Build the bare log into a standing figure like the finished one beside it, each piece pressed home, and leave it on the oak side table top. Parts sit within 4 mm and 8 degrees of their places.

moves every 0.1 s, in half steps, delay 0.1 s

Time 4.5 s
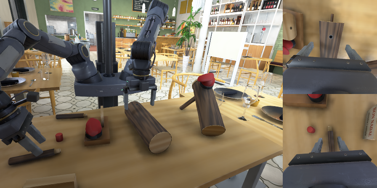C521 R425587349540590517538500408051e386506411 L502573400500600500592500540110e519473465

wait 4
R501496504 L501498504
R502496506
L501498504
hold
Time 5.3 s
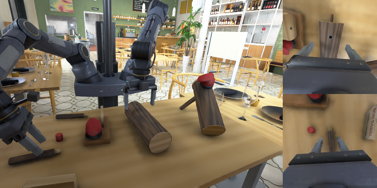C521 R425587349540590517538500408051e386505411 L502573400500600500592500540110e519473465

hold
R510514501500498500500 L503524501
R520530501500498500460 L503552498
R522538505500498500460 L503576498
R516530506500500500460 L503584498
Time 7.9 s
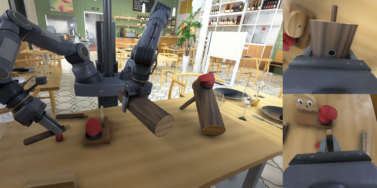C521 R437578361566574513539482410019e375498417 L494576402482598502577513563090e522476463

R535450590488498441500 L446444512512452533500
R538446597486498447500 L447448514515452533500
R542442597486500454500 L447452514519454533500
R545442590490502463500 L451454513521456532500
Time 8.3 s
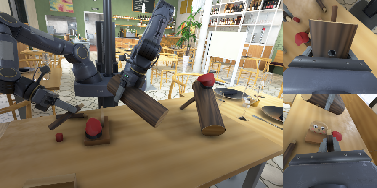C521 R444569378587548509530462412019e356499428 L484567404459591502549520585090e526473468

R543446580494502473500 L449452514525456531500
R534460555496500486500 L449452514527460530500
R525472531 L451452513530462531500
R513486513 L463460510523472523500
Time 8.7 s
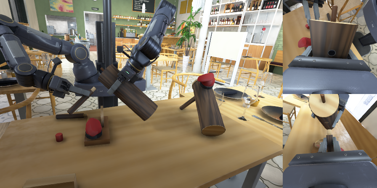C521 R453558394595530505520452415019e347500436 L471557406435576502511507599090e529472470

L477472508514482515500
L489484505506492506500
hold
hold
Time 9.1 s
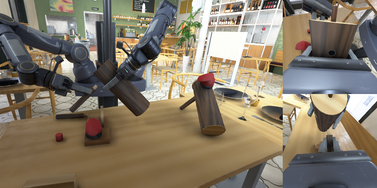C521 R453557394595530506520452415019e347499436 L466552407427569501499498600090e530472471

R502498503
R502498503
L502496503501500497500
hold
L502496503499500496500
hold
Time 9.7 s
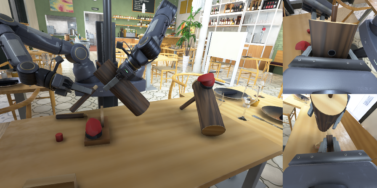C521 R454557394595530506520452415019e347499436 L466553407428569501499497600090e530472471

hold
hold
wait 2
R510488512502502499500
R520478520
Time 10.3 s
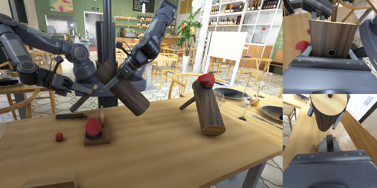C521 R454557394595530506520452415019e347499436 L466553407428569501499498600090e530472471

R522476522
R518478517
R511488509
R506494506500500500500
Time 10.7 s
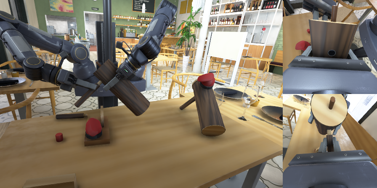C521 R458552398595530505519453414019e348497437 L466553407428569501499498600090e530472471

hold
R499498503
R501496504
R509490511
R517482515
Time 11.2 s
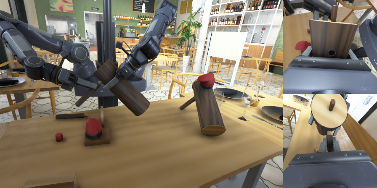C521 R458552398595530505519453414019e348496437 L466553407428569501499498600090e530472471

R522478519
R521478517
R519480518
hold
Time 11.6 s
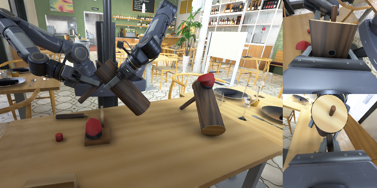C521 R461549400595531503519453414019e349494438 L467552408427569501500498600090e531472472

hold
hold
R507496510e503504493
R501502504
R496506501
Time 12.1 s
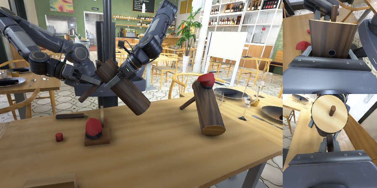C521 R461549400595531504519452414019e349493438 L467552408427568502500498600090e531472472

R493508497
R493504497
hold
R498500501
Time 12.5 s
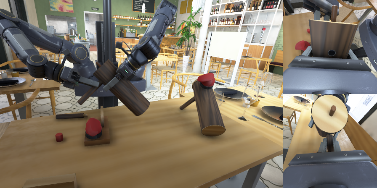C521 R460551399595530505519453414019e349495437 L466553407428570501499497600090e530472471

hold
R498500501500500500516
hold
hold
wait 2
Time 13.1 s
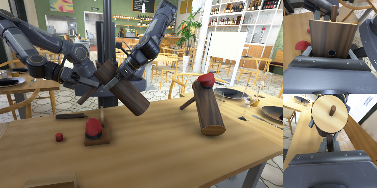C521 R460551399595530505519453414019e349495437 L466553407428570501499497600090e530472471

hold
R497498502500502500515 L505494504499498498500
R474492500501502502500 L518494510496488498500
R447490504502500506500 L530492513492478498500
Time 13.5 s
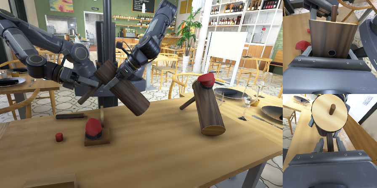C521 R459551399595530505519453414049e348495438 L466553407428569501499498600090e530472471

R424512512510502522500 L529492512487472499500
R414544523519504540500 L518492505489474498500
R416566529525508553500 L510494501493484497500
R425576532524510558500
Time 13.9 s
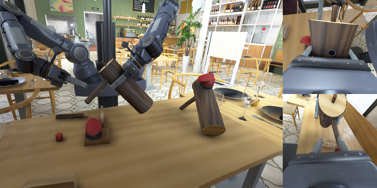C521 R445554401590544506524462410050e349484447 L471552409429568483481505598090e534467480

R434584534524514561500
R442590531521516561500 L502496503
R456594531516516554500
R471592529513514544500
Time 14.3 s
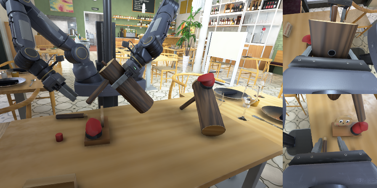C521 R432569406569572508526486404050e360473449 L472552408430568481479506598090e534467481

R492568520508508526500
R507542510502504511500
R508518504
hold
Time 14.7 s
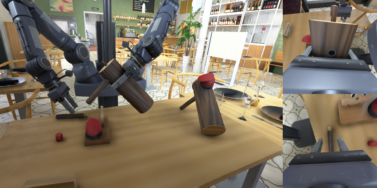C521 R427587411549587510519500402050e366474441 L472552409430568481479506598090e534467481

hold
hold
hold
R511514502
R519530504499498503460
